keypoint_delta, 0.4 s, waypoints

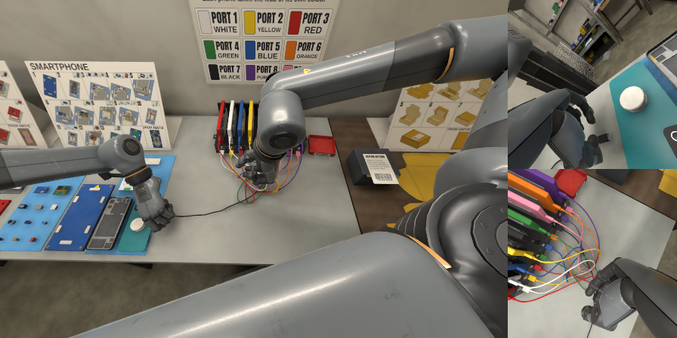R -24 416 280, -72 65 23, 65 75 -9, 16, tips 17 31 123, 25 63 125, 6 62 125, -13 40 66. L -262 552 198, 23 97 3, -33 5 94, 8, tips 17 -29 108, 25 -63 109, 6 -44 75, -13 -40 67. Base. Head -17 56. Camera 578, 0 83 55, 100 0 0

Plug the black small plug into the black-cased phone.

R500500500497497500503503499t500500500i500500500m500500500r500500499 L498527508500500503502499495t499500500i500500500m500500500r500500500 B500500500
